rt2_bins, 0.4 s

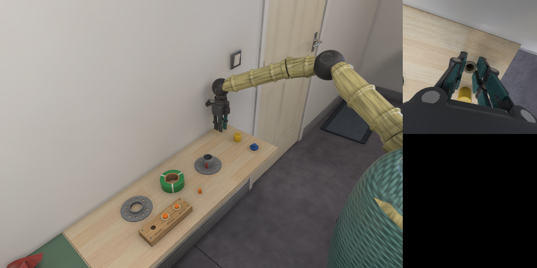R 944 -165 53, 1 1 -100, 15 -99 0, 22. Camera 25 653 919, 64 -48 -60, -62 -78 -4

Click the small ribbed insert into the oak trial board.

0 101 184 161 128 128 128 254
